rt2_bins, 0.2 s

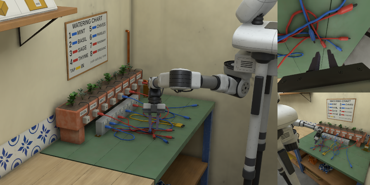R 618 114 61, -12 33 -93, -94 -33 1, 24. Base. Camera -127 1947 928, 39 -86 -33, -91 -41 1

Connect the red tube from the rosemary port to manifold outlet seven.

0 127 127 127 128 128 128 199 128 128 128
